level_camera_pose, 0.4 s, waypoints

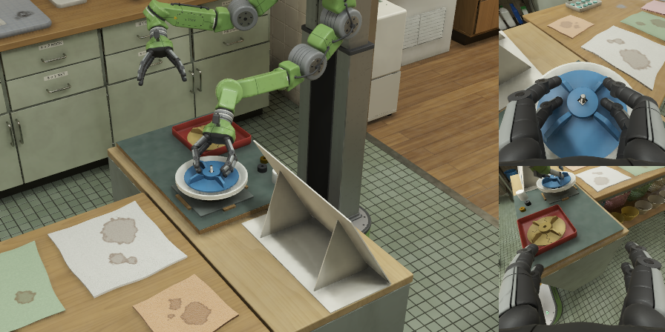R -299 1198 2351, 11 59 -80, -99 5 -10, 126, tips 18 -74 147, 18 74 147, -18 74 147, -18 -74 147. L -115 1243 1866, -19 55 -81, -97 0 23, 62, tips 18 39 146, 18 -39 147, -18 -39 146, -18 39 146. Base. Camera 1353, 0 55 83, 100 0 0
R425800838511559420401505490126t500500500i500500500m500500500r500500500 L471811716481555419403500523062t500500500i500500500m500500500r500500500 B500500500

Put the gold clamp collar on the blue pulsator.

R425799838511559420401505490126 L473802719481555419403500523046t500490500i500510500m500510500r500490500
